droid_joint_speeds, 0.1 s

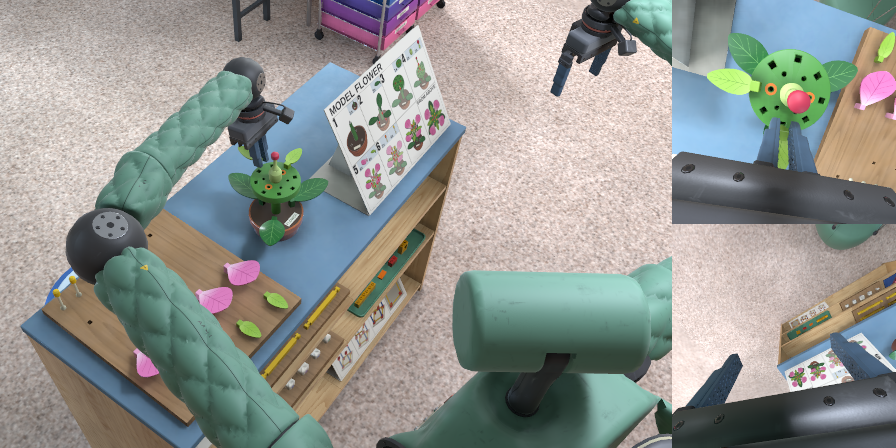R joints 37 102 -12 112 -70 110 -160, 493 -651 429, 0 0 -100, 0 100 0, 110. L joints 102 12 -103 74 114 -85 80, 854 -114 199, -16 -6 -99, -36 93 0, 12. Torso joints 616. Camera -77 450 1293, 48 -42 -77, -60 -80 5

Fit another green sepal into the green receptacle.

[0.00, 0.00, 0.00, 0.00, 0.00, 0.00, 0.00, 0.00, -0.05, 0.02, 0.01, 0.01, 0.00, 0.02, -0.01, 1.00, 0.001]
